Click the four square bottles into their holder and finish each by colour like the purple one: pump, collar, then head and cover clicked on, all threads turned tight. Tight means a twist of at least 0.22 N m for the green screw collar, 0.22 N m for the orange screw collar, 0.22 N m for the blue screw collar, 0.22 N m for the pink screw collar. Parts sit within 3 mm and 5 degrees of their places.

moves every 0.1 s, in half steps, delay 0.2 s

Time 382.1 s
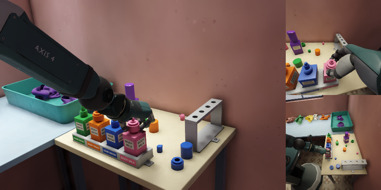C521 R486589423481584551594500535030t514524624i524569626m506569624e430495325

R497496508465462480500t499497500i500503500m500503500
R499496513445432464500i500503500m500504500
R496496514444416454500
R492496509453410451500t500499500i500502500m500501500
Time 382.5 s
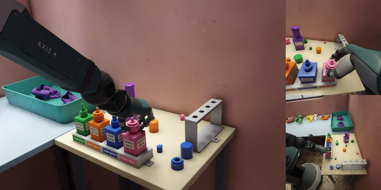C521 R485589424481591537588499547034t514522624i525571626m506571625e431495326

R488498504465408444500t501499500
R486502503475408436500i499501500
R486504500486410429500
R486504496495422427500
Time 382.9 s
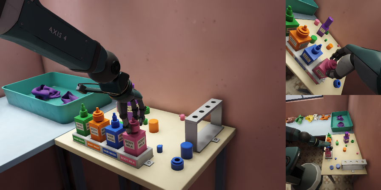C521 R485589424509600497539499592038t514520624i525574626m506573625e433495330

R491502496500452452500
hold
hold
R500500500500500500500m500501501
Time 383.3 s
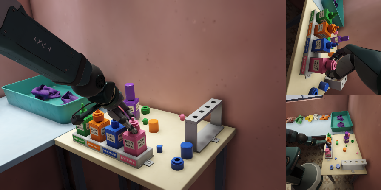C521 R484589424553584508485500599038t514520624i524574626m506573625e430495326

hold
hold
R500500500501502503500t501505500i500494500m500495500
R500500500498504506500m500494500
R503498502497512515500t500505500i500493500m500494500
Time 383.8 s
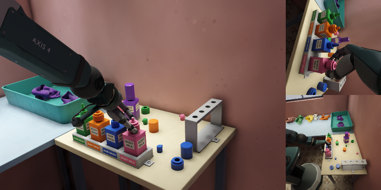C521 R485589424554584509484500599039t514520624i524574626m506574626e430495326

R505498503499526528500t500501500i500498500m500499500
R508498503503548547500t501506499i500496499m500498499
R511498502507570559500t502512497i499495498m500496498
R513498501515582562500t502515497i499493498m500494498
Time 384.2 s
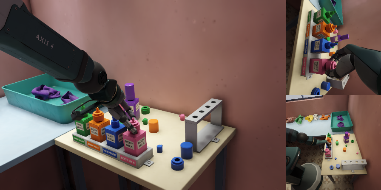C521 R485589424544590503495500600032t515522625i524569626m507570626e431495327

R512498496524588558500t502513497
R510500492535588553500t502514497i499492498m500493498
R507502490543586547500
R505504489554582542500
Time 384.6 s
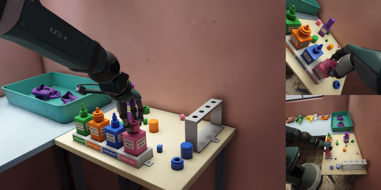C521 R485589424505600498544499590030t514524624i524569626m507569625e433495330

R503506488560570536500
R502504489540544523500
hold
hold
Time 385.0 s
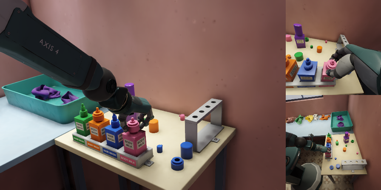C521 R485589424481587545591499541029t514524624i524568626m507569624e430495325

Rt504514497m499495499
R497500501t503511498i499494499m500496500
R499500502497496498500t501504500i500498500m500499500
R498500503490488493500t499499500i500501500m501501500
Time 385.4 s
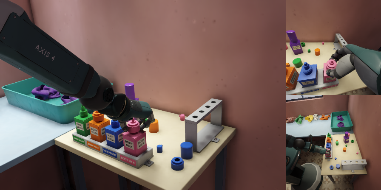C521 R486589423481584551594501534029t514524624i524568626m506569624e430495325

R496498509467462481500t499497500i500503500m500503500
R496496514445432467500t499496500i500504500m500504500
R496496514444416454500
R493496510454408449500i500503500
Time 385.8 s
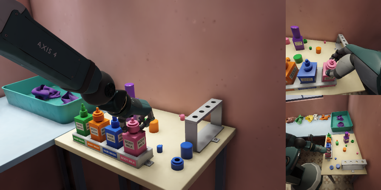C521 R485589424481591537588499547033t514522625i525570626m507570624e431495326

R488498507466406442500t501500499
R486500503475408436500t501500500m500500501
R485504497486412429500
R486504496495422427500t501500500i499500499
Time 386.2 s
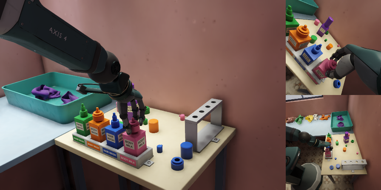C521 R485589424510600497539499592039t514519625i525574626m506573624e433495330

R489502498499452454500
R496502500499484483500
Rm500501500
hold
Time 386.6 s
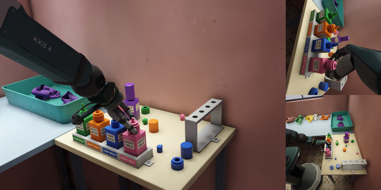C521 R484589424553584508485500599039t515519624i524574625m507573625e430495326

R500498500t500505500i500496500m500495500
R500498500501502503500
R502500501501506506500t500505500i500496500m500495500
R503498502497514515500t500499500i500496501m500500499
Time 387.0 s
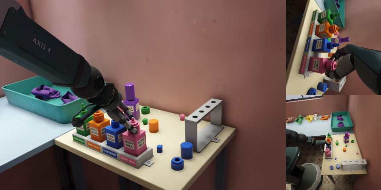C521 R484589424554584509484500599038t515520624i524573625m507573625e430495326

R505498503497526527500
R508498503501548546500t500504499i500500499m500497499
R511498502507570559500t501510498i500499499m500495499
R512498500516582563500
